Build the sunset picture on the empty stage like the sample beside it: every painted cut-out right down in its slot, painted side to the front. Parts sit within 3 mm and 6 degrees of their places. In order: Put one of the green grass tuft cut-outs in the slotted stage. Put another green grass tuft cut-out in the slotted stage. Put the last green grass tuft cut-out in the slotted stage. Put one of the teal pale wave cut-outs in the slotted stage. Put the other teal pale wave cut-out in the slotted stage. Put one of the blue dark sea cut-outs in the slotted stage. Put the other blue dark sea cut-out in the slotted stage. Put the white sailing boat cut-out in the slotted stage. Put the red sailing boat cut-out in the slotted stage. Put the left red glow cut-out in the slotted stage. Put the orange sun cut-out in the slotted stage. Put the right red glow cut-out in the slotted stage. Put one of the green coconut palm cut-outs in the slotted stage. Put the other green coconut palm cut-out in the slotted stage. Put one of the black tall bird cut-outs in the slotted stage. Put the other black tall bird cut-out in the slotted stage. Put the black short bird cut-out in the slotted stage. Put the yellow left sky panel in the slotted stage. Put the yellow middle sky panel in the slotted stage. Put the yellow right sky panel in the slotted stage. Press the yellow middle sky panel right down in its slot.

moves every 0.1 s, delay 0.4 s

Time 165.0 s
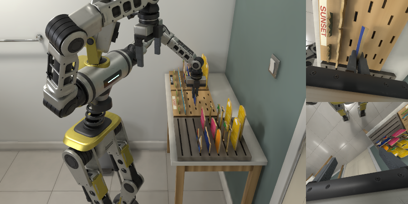C533 R493598466500600500546500589110e441559419 L555712592500600499600500501006e498617609

L502511521
L501511511
hold
L500502500
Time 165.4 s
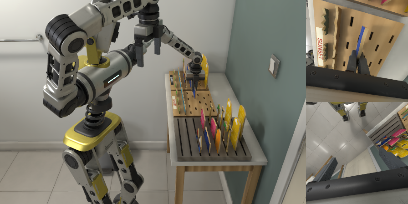C533 R493598466500600500546500589110e441560419 L557714614500600499600500501006e498617609

hold
L500500500
hold
L500501500
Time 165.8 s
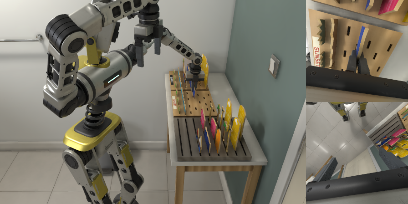C533 R493598466500600500546500589110e441560419 L557718618500600500600500501006e500620609

L500503500
L500505500
L500505500
L499505500
L500506499
L500506499
